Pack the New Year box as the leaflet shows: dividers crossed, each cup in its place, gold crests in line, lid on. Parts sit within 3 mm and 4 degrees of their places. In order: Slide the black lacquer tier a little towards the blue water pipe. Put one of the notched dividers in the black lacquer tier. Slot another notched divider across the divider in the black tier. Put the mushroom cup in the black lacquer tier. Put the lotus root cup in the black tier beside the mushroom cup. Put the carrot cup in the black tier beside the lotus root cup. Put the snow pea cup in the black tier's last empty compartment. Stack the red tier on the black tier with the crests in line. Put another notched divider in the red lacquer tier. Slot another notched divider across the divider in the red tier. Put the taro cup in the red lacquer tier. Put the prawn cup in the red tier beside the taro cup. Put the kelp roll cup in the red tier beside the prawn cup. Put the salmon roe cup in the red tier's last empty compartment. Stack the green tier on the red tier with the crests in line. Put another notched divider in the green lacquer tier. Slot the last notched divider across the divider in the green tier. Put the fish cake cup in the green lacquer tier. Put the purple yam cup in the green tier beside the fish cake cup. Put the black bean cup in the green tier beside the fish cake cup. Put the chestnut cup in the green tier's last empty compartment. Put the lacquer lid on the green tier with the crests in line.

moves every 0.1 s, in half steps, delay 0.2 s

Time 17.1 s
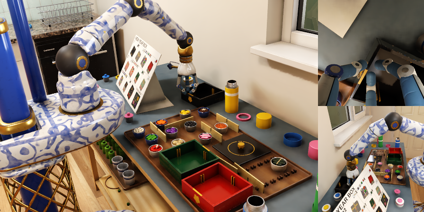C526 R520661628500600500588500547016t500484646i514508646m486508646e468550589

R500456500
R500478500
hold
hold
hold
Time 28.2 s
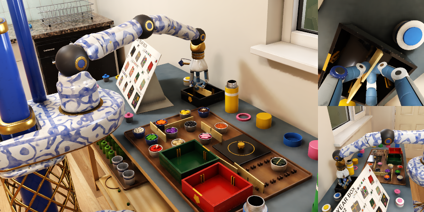C526 R535666638498600498584502554000t500491646i504504645m494504645e477575590

R501516498
hold
hold
hold
Rt500514492i483489487m517490488
Rt500499500i499500500m501500500
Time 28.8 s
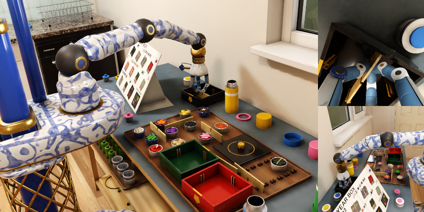C526 R535670638498600499584502553000t500491646i504504645m494504645e477578590

Ri501500500m499500500
Rt500499500i501501500m499501500
Rt500499499i501501499m499501499
Rt500498499i502501499m498501499
Rt500497499
Rt500498500
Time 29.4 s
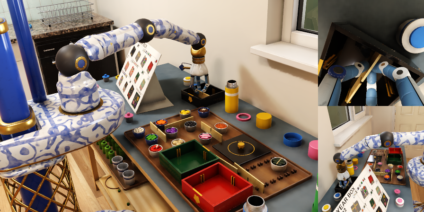C526 R535670638498600499584502553006t500487646i507506646m492506645e477578590

R501494498t500500501i504502501m498501501
R501486498t500500501i505502501m497501501
R500474500i505501501m497501501
R500460500t500499500m497501501
R500452500
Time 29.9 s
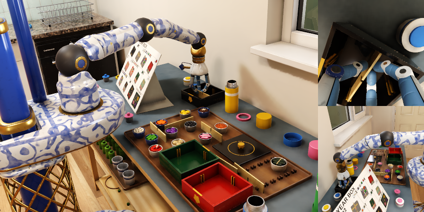C526 R535667638498600499584502553013t500485646i512508646m488508645e477576590

R500448500
R500458500m499500501
R498478499
hold
hold
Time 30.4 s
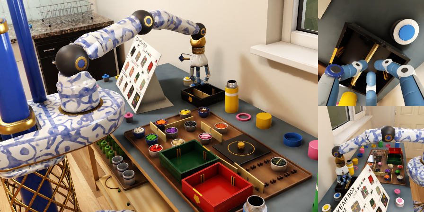C526 R535657638499600499584502554015t500484646i513508646m486508646e476568589

hold
R504500470500514500500t500499501i501501501m499500500
R509500438500530500500
R515496410500546500500t500499500i501500500
R516498393500554500500
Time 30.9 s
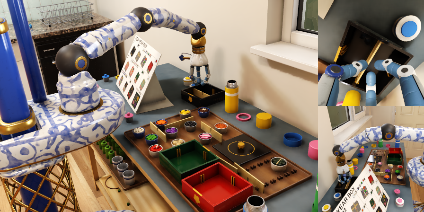C526 R536657630498600499591502541017t500483647i514509647m485508647e476563587

R516498387500558500500
R516498387500558500500
R516498387500558500500e504462472
R517498385500558500500e504468470
R516496387498558499500
